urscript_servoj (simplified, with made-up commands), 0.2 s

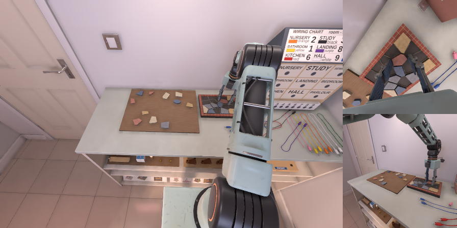R joints 14 62 -5 61 5 57 13, 651 -186 47, 0 0 -100, -53 -85 0, 54. Torso joints 436. Base. Camera -4 137 706, 62 2 -78, 3 -100 0
servoj([0.2499, 1.0897, -0.0846, 1.0563, 0.0898, 0.9968, 0.2260])
rq_move(155)
set_torso([0.436])
set_base([0.000, 0.000, 0.0000])

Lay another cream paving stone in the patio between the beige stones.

servoj([0.2332, 1.0688, -0.0824, 1.0592, 0.0854, 1.0144, 0.2272])
